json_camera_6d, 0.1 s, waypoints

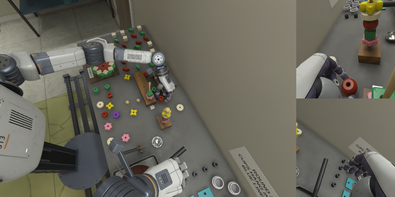R 44 221 442, 1 45 89, 93 -34 16, 70, tips 15 5 124, 21 89 126, 4 90 126, -12 90 121, -28 92 108. L 78 -1 819, -25 71 66, -79 -54 28, 19, tips 15 -21 124, 15 -68 125, 6 -43 72, -10 -40 64, -21 -39 57. Camera 773, -1 -45 -89
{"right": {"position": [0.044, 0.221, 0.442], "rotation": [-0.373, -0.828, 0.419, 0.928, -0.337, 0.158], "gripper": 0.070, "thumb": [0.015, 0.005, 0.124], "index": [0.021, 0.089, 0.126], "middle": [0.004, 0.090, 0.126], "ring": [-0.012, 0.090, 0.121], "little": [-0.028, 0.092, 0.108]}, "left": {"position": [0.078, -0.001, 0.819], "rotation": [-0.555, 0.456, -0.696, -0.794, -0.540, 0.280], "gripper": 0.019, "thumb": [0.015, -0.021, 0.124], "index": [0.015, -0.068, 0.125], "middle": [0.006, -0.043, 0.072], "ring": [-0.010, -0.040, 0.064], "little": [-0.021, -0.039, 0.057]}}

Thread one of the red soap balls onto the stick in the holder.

{"right": {"position": [0.044, 0.220, 0.443], "rotation": [-0.372, -0.828, 0.420, 0.928, -0.337, 0.158], "gripper": 0.069, "thumb": [0.015, 0.005, 0.125], "index": [0.021, 0.089, 0.126], "middle": [0.004, 0.090, 0.126], "ring": [-0.012, 0.090, 0.121], "little": [-0.028, 0.092, 0.108]}, "left": {"position": [0.068, -0.069, 0.754], "rotation": [-0.466, 0.511, -0.723, -0.861, -0.451, 0.237], "gripper": 0.004, "thumb": [0.016, -0.029, 0.124], "index": [0.016, -0.062, 0.124], "middle": [0.006, -0.043, 0.069], "ring": [-0.010, -0.040, 0.061], "little": [-0.021, -0.040, 0.054]}}
